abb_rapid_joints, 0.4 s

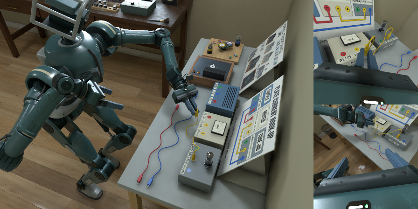R joints 63 76 -22 143 -78 72 14, 338 -172 269, 54 56 -63, 78 -61 12, 110. L joints 80 38 -90 98 -146 28 53, 616 33 112, 72 -58 -39, -63 -78 0, 11. Torso joints 291. Base. Camera 797 -803 964, -29 66 -69, 92 39 -2
T_ROB_R: MoveAbsJ [63.2,76.1,-21.8,143.4,-78.2,72.5,14.4], vmax, fine, tool0;
T_ROB_R: g_MoveTo 110.0;
T_ROB_L: MoveAbsJ [80.3,37.9,-90.3,98.2,-145.8,27.6,52.6], vmax, fine, tool0;
T_ROB_L: g_MoveTo 10.7;
Set_torso [291.2];
Set_base [0.0,0.0,0.0];

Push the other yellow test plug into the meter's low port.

T_ROB_R: MoveAbsJ [63.7,75.7,-21.9,143.2,-78.1,72.9,14.6], vmax, fine, tool0;
T_ROB_L: MoveAbsJ [83.0,35.0,-94.1,91.2,-142.6,22.8,51.2], vmax, fine, tool0;
T_ROB_L: g_MoveTo 0.0;
Set_torso [289.6];
Set_base [0.1,0.0,0.0];
